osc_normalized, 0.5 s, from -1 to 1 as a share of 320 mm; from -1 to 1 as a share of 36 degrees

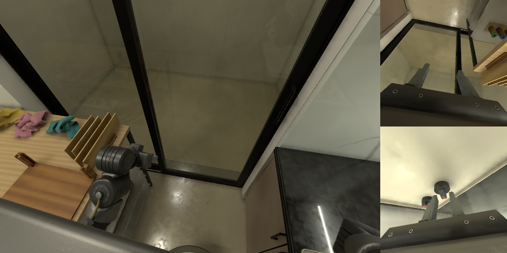R 258 -705 43, 40 -30 -87, 60 80 0, 28. L 421 270 189, 56 0 -83, 0 100 0, 67. Base. Camera 126 19 772, 63 16 -76, 25 -97 0

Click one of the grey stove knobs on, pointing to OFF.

[0.002, 0.000, -0.028, 0.000, 0.000, 0.000, 0.87, 0.000, 0.000, 0.000, 0.000, 0.000, 0.000, -0.23, 0.000, 0.000, 0.000]
